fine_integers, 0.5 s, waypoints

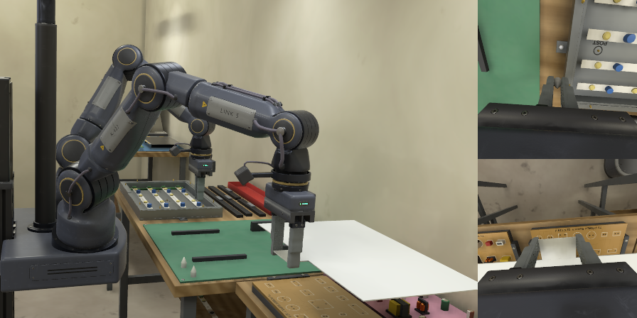R 357 -662 148, 0 0 -100, 0 100 0, 59. L 431 116 73, 0 0 -100, 1 100 0, 11. Base. Camera -70 -1522 465, 35 92 -15, 94 -35 6
35711,-66201,14760,12,-31392,-38,5938,43107,11635,7328,225,31365,-34,1146,0,0,0

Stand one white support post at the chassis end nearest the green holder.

35746,-66201,14847,18,-31488,-15,4953,38720,19175,6736,230,31390,-19,0,-3,2,2
